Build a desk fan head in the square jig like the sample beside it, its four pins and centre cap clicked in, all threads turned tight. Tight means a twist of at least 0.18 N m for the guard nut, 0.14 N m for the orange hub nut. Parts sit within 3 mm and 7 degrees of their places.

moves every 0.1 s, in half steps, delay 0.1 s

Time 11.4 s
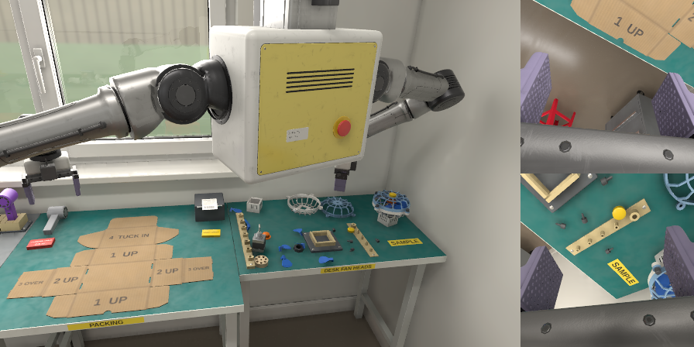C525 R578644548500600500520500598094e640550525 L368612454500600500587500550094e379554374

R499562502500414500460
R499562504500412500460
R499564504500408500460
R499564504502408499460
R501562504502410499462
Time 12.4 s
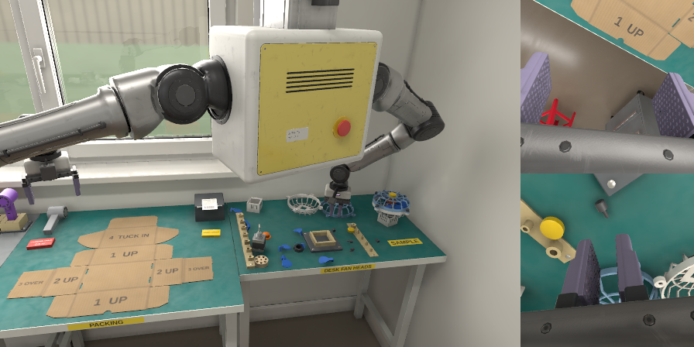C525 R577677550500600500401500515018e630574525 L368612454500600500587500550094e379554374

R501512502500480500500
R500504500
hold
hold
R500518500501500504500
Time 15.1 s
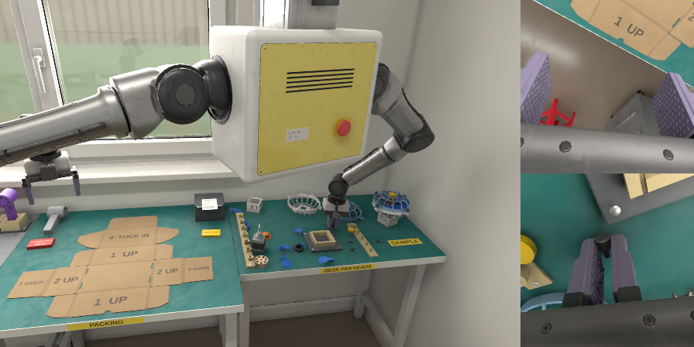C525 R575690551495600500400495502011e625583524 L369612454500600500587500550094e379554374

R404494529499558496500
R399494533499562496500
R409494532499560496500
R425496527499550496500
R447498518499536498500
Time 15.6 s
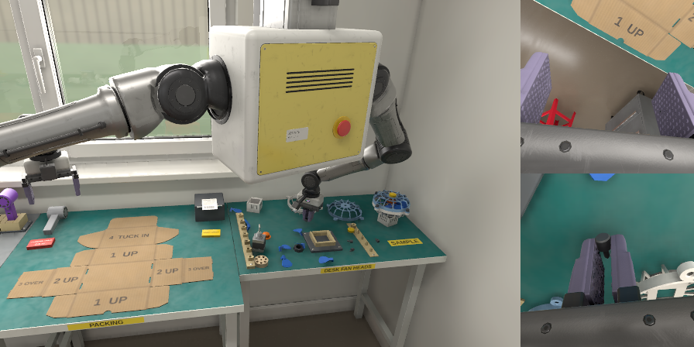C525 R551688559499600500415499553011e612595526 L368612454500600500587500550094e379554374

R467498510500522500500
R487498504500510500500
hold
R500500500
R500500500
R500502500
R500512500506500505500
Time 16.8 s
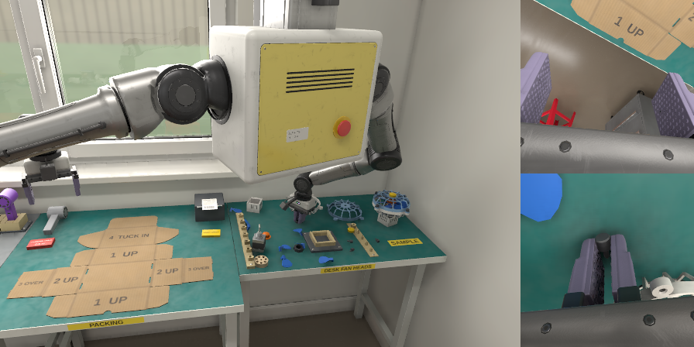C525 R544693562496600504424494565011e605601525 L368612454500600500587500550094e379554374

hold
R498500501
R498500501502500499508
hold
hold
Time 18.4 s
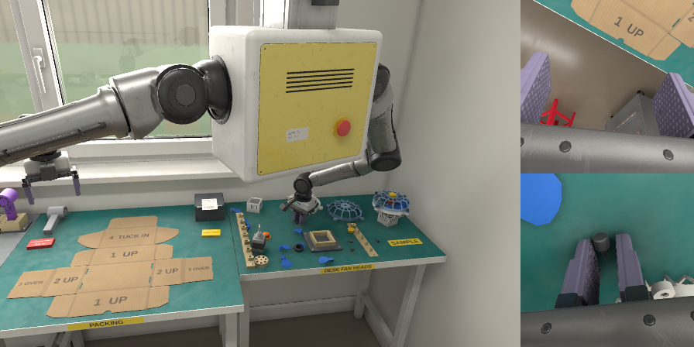C525 R544693561496600505424494565019e604601525 L368612454500600500587500550094e379554374

R499432502498502501540
R490414507499508502540
R455432524498530509540
R420464541496554514540
R397488548493568517534
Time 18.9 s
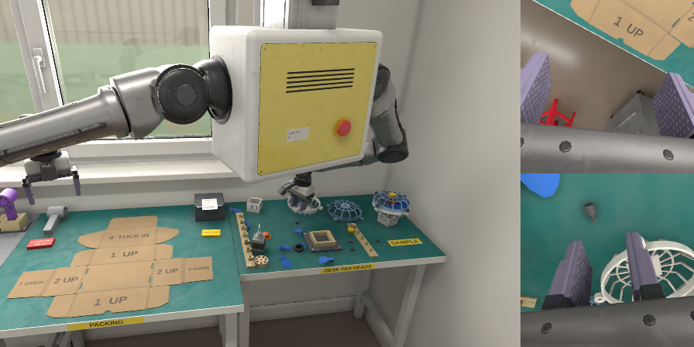C525 R541676564494600505431492572038e609596528 L369612454500600500587500550094e379554374

R395496553493572517500
R399498553491570517500 L500500500
R402498550489568518500
R409500546490562516500
R422500538491552513500
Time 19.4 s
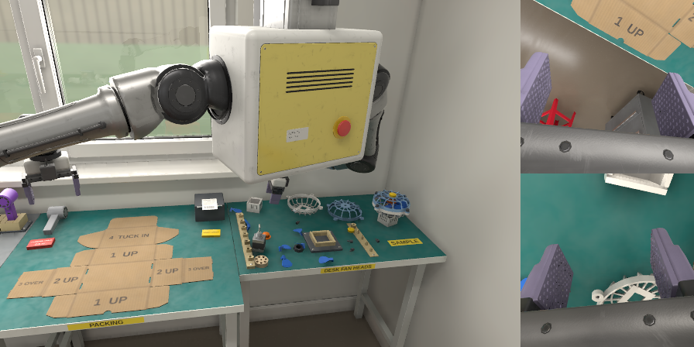C525 R513675578481598505491493599072e586606529 L368612454500600500587500550094e379554374

R447498526492536509500
R470500517495522506500
R486500510499510502500
hold
hold
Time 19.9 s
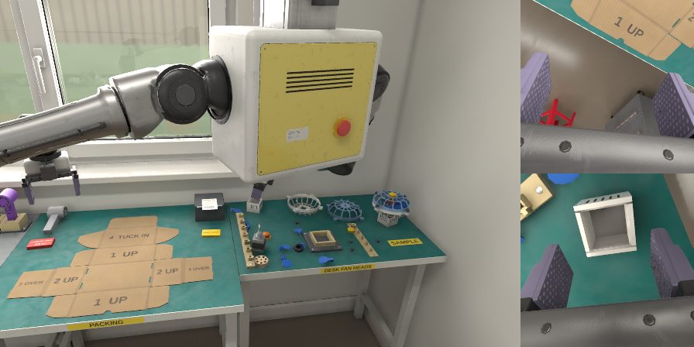C525 R500675585475597506522500598072e571608531 L368612454500600500587500550094e379554374

hold
hold
R498518499
R494538500
R492546500
R492542502
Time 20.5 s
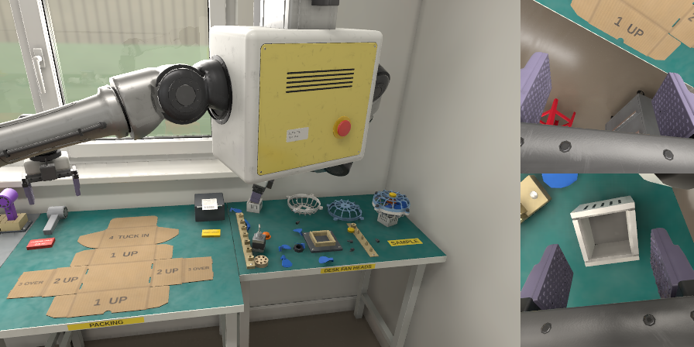C525 R499680585475597506521500598072e569609530 L368612454500600500587500550094e379554374

R492534502
R494526502
hold
R500504500
hold
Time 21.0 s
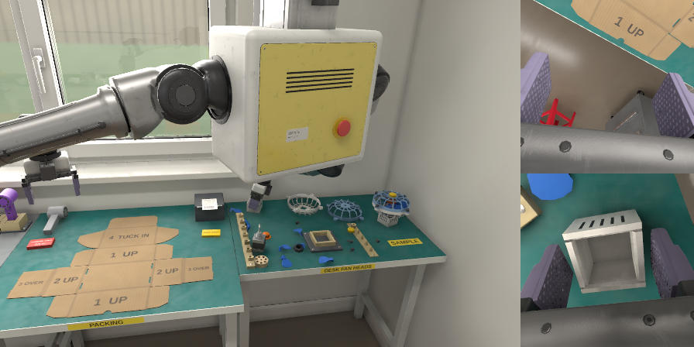C525 R498687585475597506521500598072e562609530 L368612454500600500587500550094e379554374

R500500500500500500475
hold
hold
hold
hold
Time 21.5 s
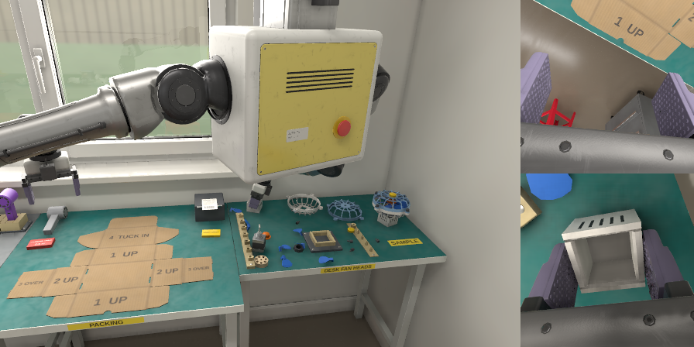C525 R498687585475597506521500598056e562609530 L368612454500600500587500550094e379554374

hold
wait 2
R502480499
R507456496
R525438480500496500500
R545432461500492500500
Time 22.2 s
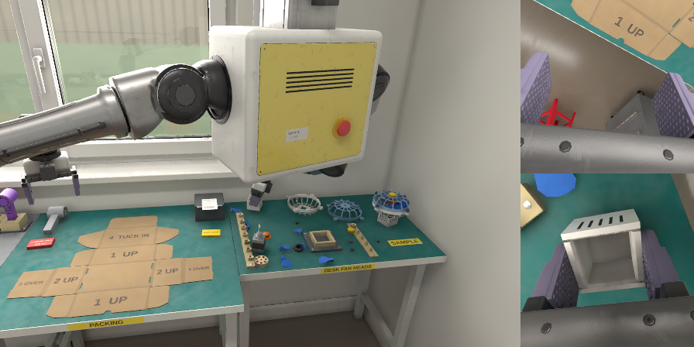C525 R498682585475597506522500598055e566609530 L368612454500600500587500550094e379554374

R568456440500488500500
R582482427500486500500
R589498421498484501500
R591500420498484501500
R591502420498484501500
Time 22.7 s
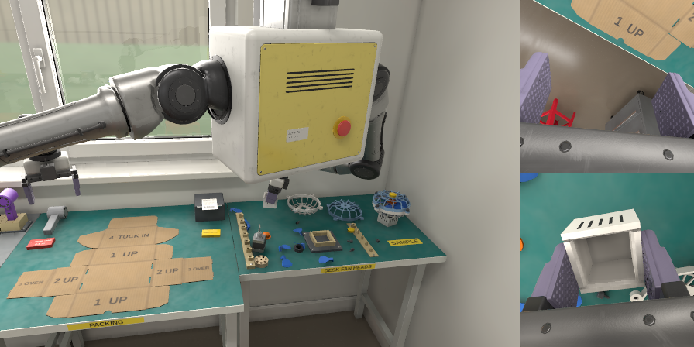C525 R517672568475597504511499599055e594608523 L368612454500600500587500550094e379554374

R591502420500484500500
R591502420500484500500
R589500421498484499500
R587500422498484499500
R588502423500484500500
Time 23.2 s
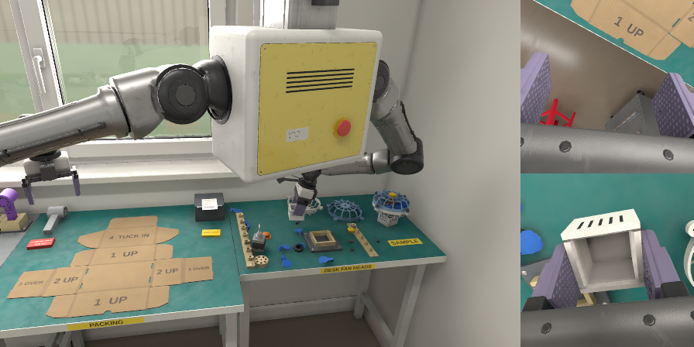C525 R541672547475597499496500600055e621597513 L368612454500600500587500550094e379554374

R582508427500486500500
R575514436498488501500
R549522456498490501500
R528526475500494500500
R509518489
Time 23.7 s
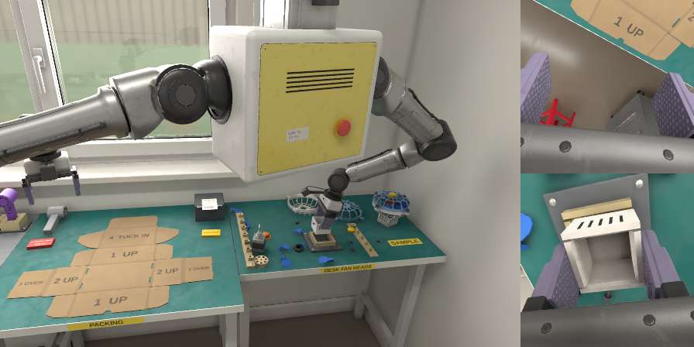C525 R561675529475597496483500599055e635583507 L368612454500600500587500550094e379554374

hold
hold
hold
hold
R500510500
R501522502
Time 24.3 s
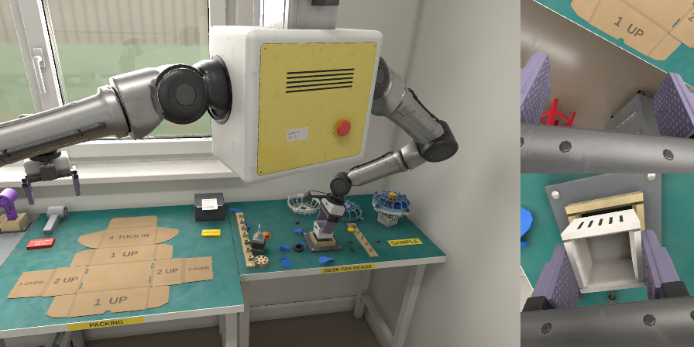C525 R563678527475597496483500598055e636584506 L368612454500600500587500550094e379554374

R500524500
R500522500
R500518500
R500516500
hold
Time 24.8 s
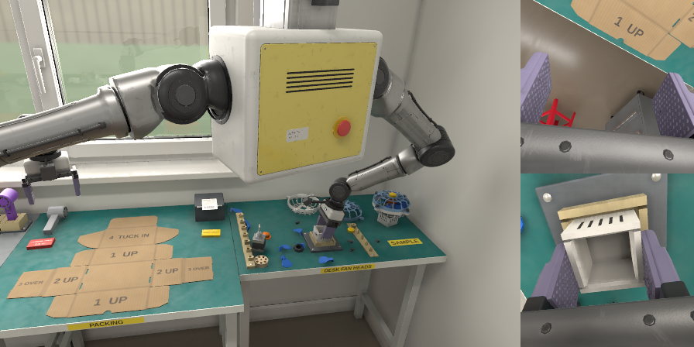C525 R563683527475597496483500598055e633588505 L368612454500600500587500550094e379554374

R500502500
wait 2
R500502500500502500510
hold
R500502500500500500500
hold
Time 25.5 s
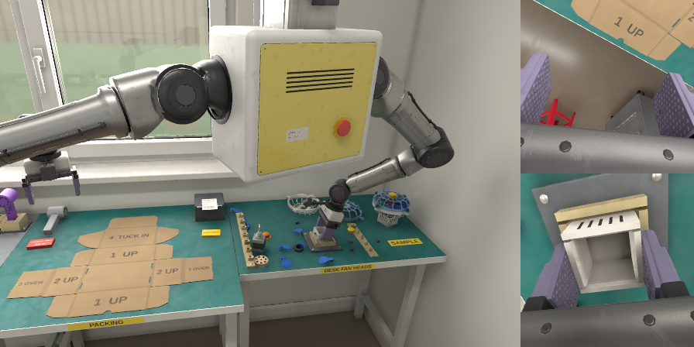C525 R563684527475597496483500599055e633588505 L368612454500600500587500550094e379554374

hold
hold
hold
hold
R500480500
R493462498500500500491
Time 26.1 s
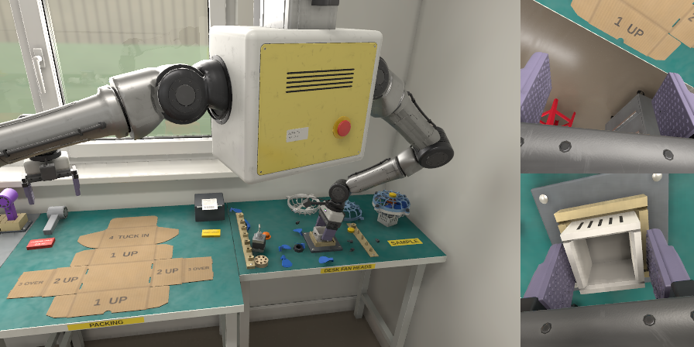C525 R563684527475597496483500599065e633588505 L368612454500600500587500550094e379554374

R466458491500506500500
R433466485500512500500
R405476476500516500500
R394484475500518500500
R394488475500520500500
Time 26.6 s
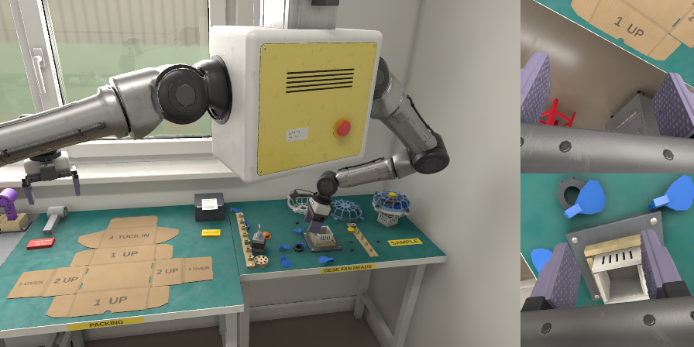C525 R547675524475597498492500600056e630592503 L368612454500600500587500550094e379554374

R394486475500520500500
R392486474500518500500
R394488475500518500500
R401488478501518502500
R415488480501516502500
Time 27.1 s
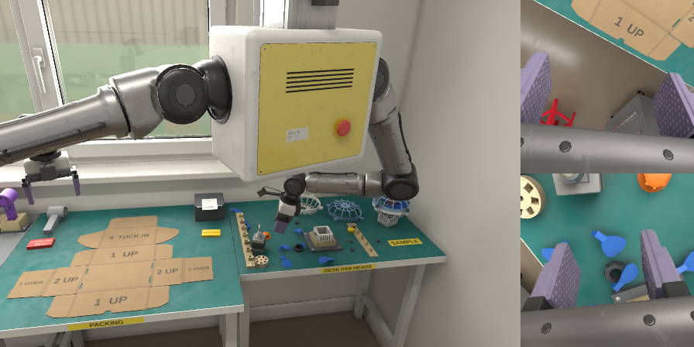C525 R518672517475597503511500599056e610612496 L368612454500600500587500550094e379554374

R437492484500510500500
R462496491500506500500
R482498497
hold
hold
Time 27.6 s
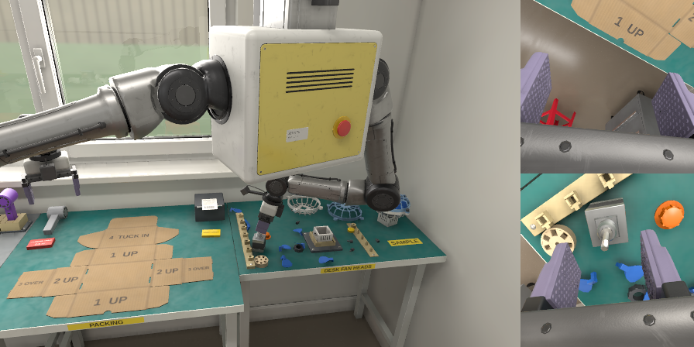C525 R505670514475597505518500598056e596620492 L368612454500600500587500550094e379554374

hold
hold
R498518501
R496538499500502500500
R492544500
R492542500
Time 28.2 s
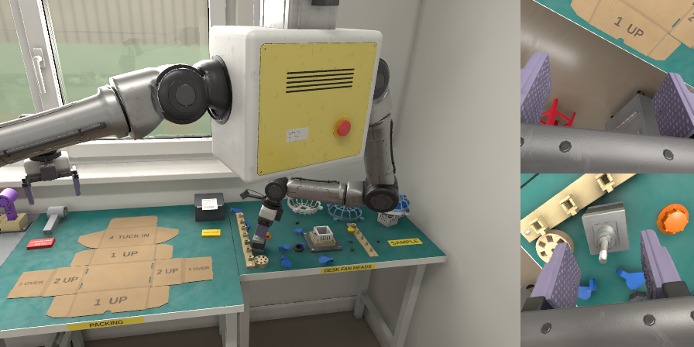C525 R505675514475597505519500598056e595620491 L368612454500600500587500550094e379554374

R492536502
R494526502
R498514499
hold
hold
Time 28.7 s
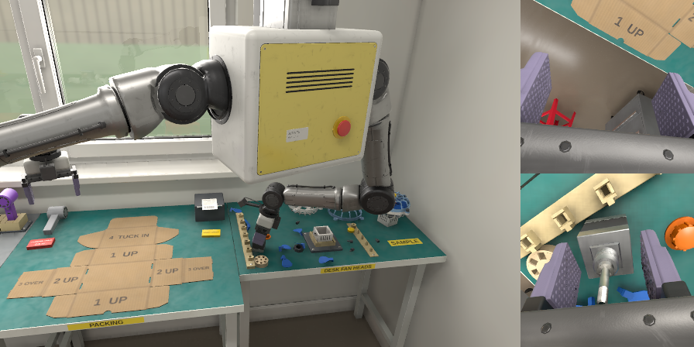C525 R503682514475597505519500598056e592622491 L368612454500600500587500550094e379554374

R500500500500500500477
hold
hold
hold
hold
hold
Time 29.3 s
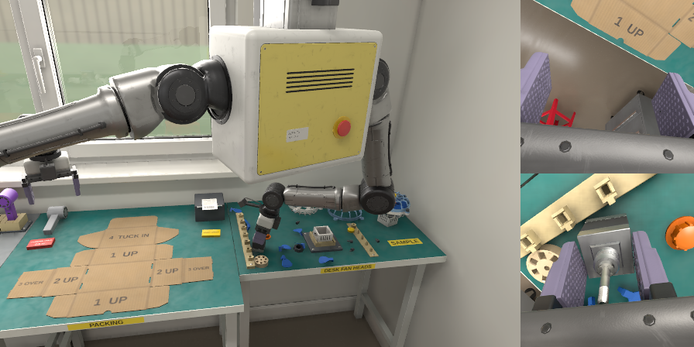C525 R503682515475597505519500598042e592622490 L368612454500600500587500550094e379554374

R500500500
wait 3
R502476501
R507452502
R523428506500496500500
R545416511500492500500
